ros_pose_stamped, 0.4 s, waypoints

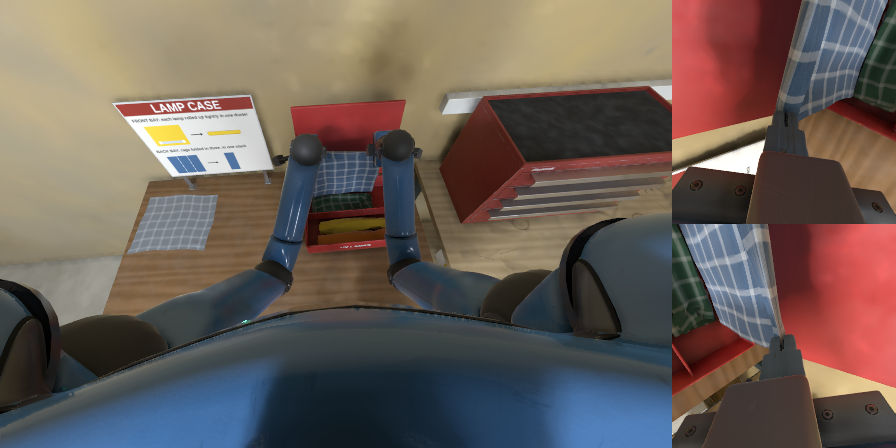R 627 -191 287, 68 -1 -74, 74 -2 68, 2. L 633 17 286, 67 -2 -74, -74 2 -67, 2. Base. Head -6 63. Camera 93 -6 834, 45 -5 -89, -10 -99 0
right_pose: {position: {x: 0.6266, y: -0.1910, z: 0.2867}, orientation: {x: 0.666, y: 0.651, z: 0.255, w: 0.259}}
right_gripper: {position: 0.0023}
left_pose: {position: {x: 0.6330, y: 0.0171, z: 0.2864}, orientation: {x: -0.652, y: 0.667, z: -0.260, w: 0.252}}
left_gripper: {position: 0.0016}
base: {forward: 0.0000, left: 0.0000, turn_left: 0.000}
head: {pan: -0.102, tilt: 1.098}

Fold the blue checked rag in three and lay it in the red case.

right_pose: {position: {x: 0.6057, y: -0.1913, z: 0.2581}, orientation: {x: 0.674, y: 0.657, z: 0.236, w: 0.241}}
right_gripper: {position: 0.0012}
left_pose: {position: {x: 0.6111, y: 0.0172, z: 0.2577}, orientation: {x: -0.657, y: 0.674, z: -0.241, w: 0.236}}
left_gripper: {position: 0.0013}
base: {forward: 0.0001, left: 0.0000, turn_left: 0.000}
